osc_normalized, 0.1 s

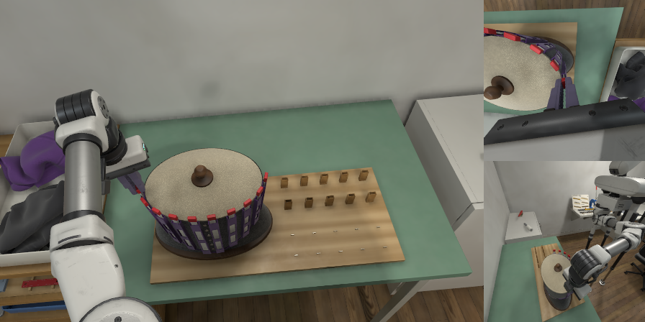R 689 415 248, 1 -10 -99, -23 97 -10, 6. Base. Camera 258 189 868, 61 0 -79, -7 -100 -6

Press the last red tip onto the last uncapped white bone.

[-0.001, 0.001, -0.015, -0.010, 0.003, 0.001, 0.99, 0.000, 0.000, 0.000]
